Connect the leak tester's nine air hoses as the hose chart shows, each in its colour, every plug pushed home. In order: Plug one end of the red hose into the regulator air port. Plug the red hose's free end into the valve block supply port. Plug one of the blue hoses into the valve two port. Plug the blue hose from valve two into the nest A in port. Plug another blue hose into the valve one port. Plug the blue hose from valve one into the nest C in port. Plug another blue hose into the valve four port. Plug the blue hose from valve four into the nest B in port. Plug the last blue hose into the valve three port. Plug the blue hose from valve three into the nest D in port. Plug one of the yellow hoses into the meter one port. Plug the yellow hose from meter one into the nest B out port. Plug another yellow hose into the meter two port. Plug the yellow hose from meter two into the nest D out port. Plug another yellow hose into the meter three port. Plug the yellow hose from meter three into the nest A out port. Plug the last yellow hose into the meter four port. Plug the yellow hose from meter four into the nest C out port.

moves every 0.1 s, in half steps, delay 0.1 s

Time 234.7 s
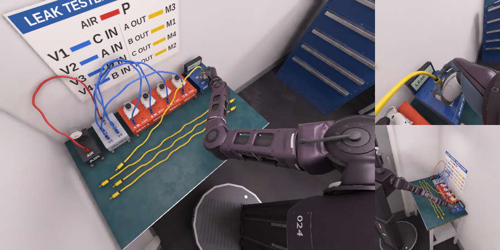C564 R521660404430550551559500581000t511531588i516549592m506536554r492534549l483531547e530625298

hold
hold
hold
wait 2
R499498498
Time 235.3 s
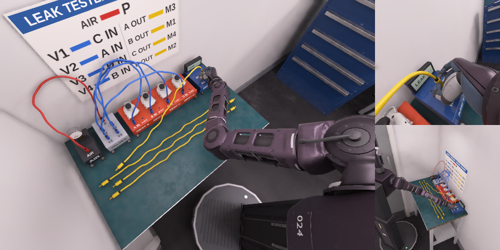C564 R521660404430550551559500581000t511531588i516549592m506536554r492534549l483531547e530625298

R491500504495500502500
R481502511488500503500
R474502514486500504500
R472502515486500504500
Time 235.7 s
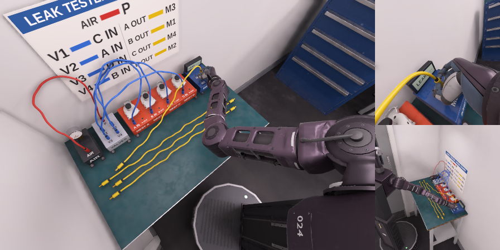C564 R519661406430551549559504581000t511531588i516549592m506536554r492534549l483531547e528622300

R474502514486502504500
R477502513488502503500
R485502507492500502500
R496504500
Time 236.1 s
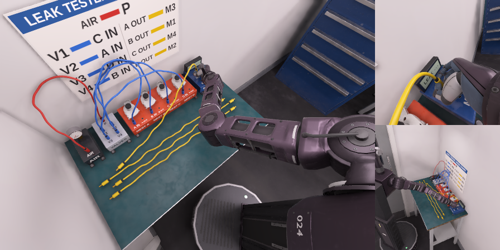C564 R513662409428554545559513579000t510531588i516549592m506536554r492534549l483531547e525616307

R501510497
R501514497
hold
R502504499
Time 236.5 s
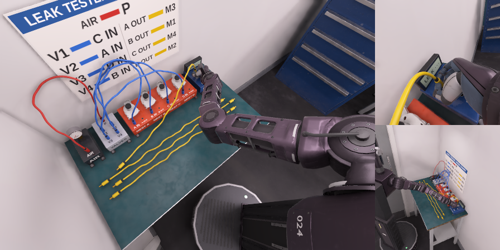C564 R512664409428554543559515579000t511531588i516549592m506536554r492534549l483531547e526616308

hold
hold
hold
hold
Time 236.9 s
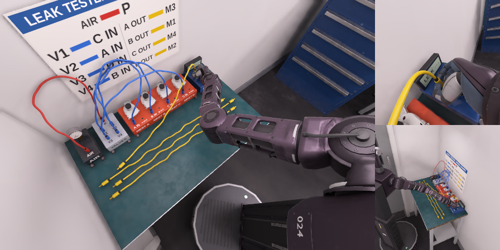C564 R512664409428554544559514579000t511531588i516549592m506536554r492534549l483531547e526616308

R505504496494500492500
R508508494493500484500
R506510495499500483500
R503512497508500488500
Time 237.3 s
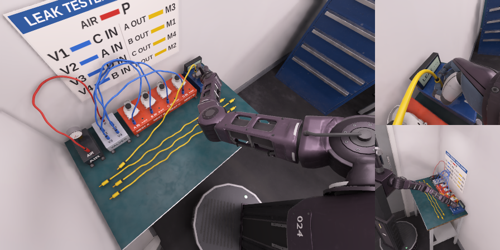C564 R513665409432560542560513579000t511530588i516549592m506536554r492534549l483531547e524614309

R502508495507500492500
R503508497505500496500
hold
R503508497
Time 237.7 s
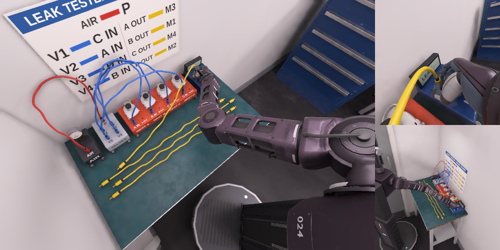C564 R513666409435561545561506579000t513530588i516549592m506536554r492534549l483531547e525615307

hold
hold
hold
hold
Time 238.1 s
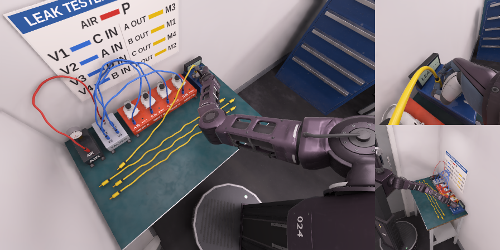C564 R513666409435561545561506579000t513530588i516549592m506536554r492534549l483531547e525615307

Rt502510495i501489494l499500500
Rt500500499i500499500l500500501
Rt500498500i500502500l501500500
Rt500496500i500504500l501500500
hold
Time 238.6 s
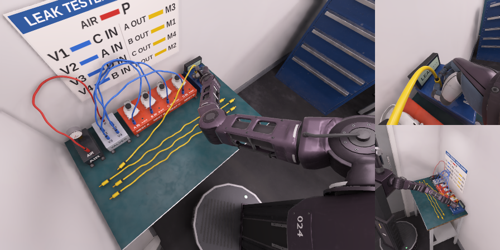C564 R514666409435562545561506579002t513529588i516550592m506536554r492534549l483531547e525616307

Ri500502500
hold
R498500496t500501500
Rt500501500
hold
R500498496
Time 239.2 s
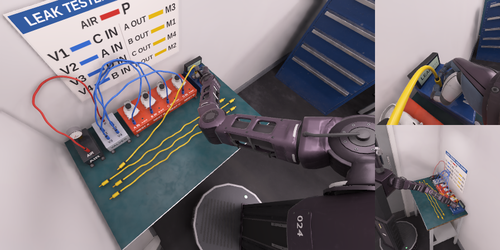C564 R514666409436562545560506579006t513526588i516553592m506536554r492533549l483531546e525615307

R500496496
R501488497504500498500
R505474498508500494500i500501500m500500501r500500501
R507470497508500494500t501499501m500500504r500500503l500501502
